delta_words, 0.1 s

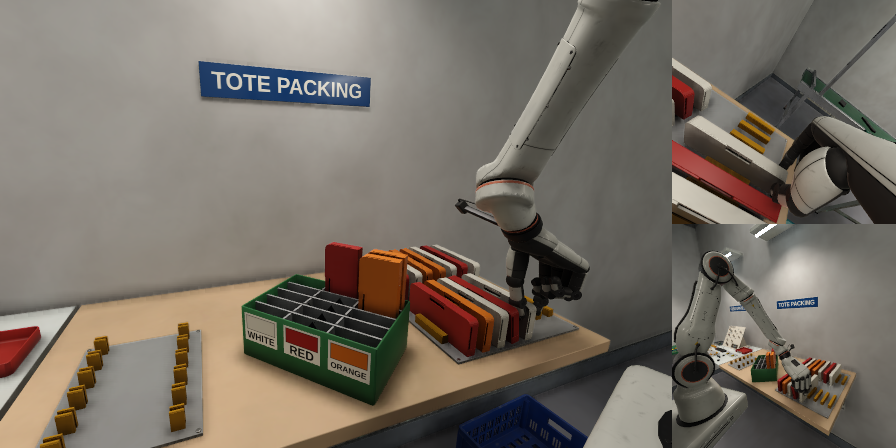R 406 327 624, 1 100 1, 94 -1 33, 9, tips 21 45 177, 22 88 178, 9 62 106, -14 57 94, -30 55 85. Base. Camera 395, 0 24 97, 100 -2 0

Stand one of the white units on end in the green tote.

R right 0 close 4t500504500i500496500m500499499r500500499l500500500 B500500500
